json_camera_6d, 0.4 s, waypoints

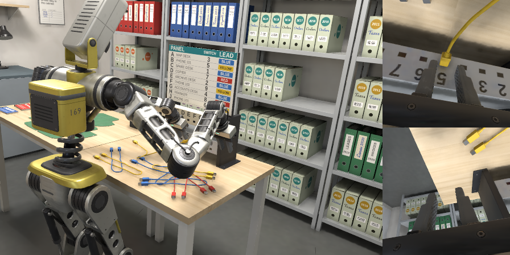R 142 83 1343, 26 72 64, -78 -24 58, 29. L -43 43 1650, 32 67 67, -76 -24 60, 29. Base. Camera 647, 7 -95 -30
{"right": {"position": [0.142, 0.083, 1.343], "rotation": [-0.574, 0.649, -0.500, -0.777, -0.240, 0.581], "gripper": 0.029}, "left": {"position": [-0.043, 0.043, 1.650], "rotation": [-0.565, 0.704, -0.431, -0.761, -0.243, 0.601], "gripper": 0.029}, "base": [0.000, 0.000, 0.000]}

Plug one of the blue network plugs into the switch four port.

{"right": {"position": [0.037, 0.078, 1.457], "rotation": [-0.468, 0.705, -0.533, -0.856, -0.211, 0.472], "gripper": 0.029}, "left": {"position": [-0.171, -0.002, 1.662], "rotation": [-0.572, 0.691, -0.442, -0.759, -0.242, 0.604], "gripper": 0.029}, "base": [0.000, 0.000, 0.000]}
